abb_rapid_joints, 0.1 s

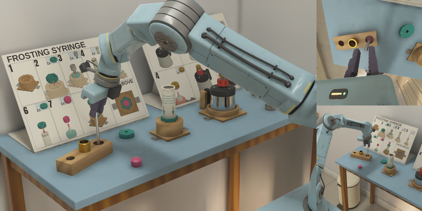R joints -37 57 -45 75 40 58 124, 726 172 135, 32 13 -94, 35 -93 -1, 22. Torso joints 562. Base. Camera -460 888 644, 74 -58 -34, -62 -78 -3
MoveAbsJ [-36.6,56.5,-45.2,74.5,39.9,57.7,123.6], vmax, fine, tool0;
g_MoveTo 21.8;
Set_torso [562.1];
Set_base [0.0,0.0,0.0];

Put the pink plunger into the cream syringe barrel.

MoveAbsJ [-36.3,57.6,-44.8,73.9,40.7,57.0,123.8], vmax, fine, tool0;
Set_base [-0.2,0.0,0.0];
